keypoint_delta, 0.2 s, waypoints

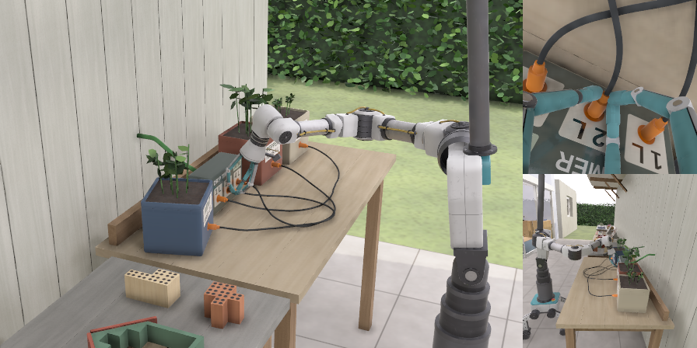R -78 992 2179, -36 92 12, -42 -4 -90, 4, tips 0 -15 199, 2 2 198, -4 6 197. Base. Camera 1871, 0 39 92, 100 -1 0

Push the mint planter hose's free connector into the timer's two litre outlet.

R501500499497499494501500502t500517494i486491492m510490494 B500500500
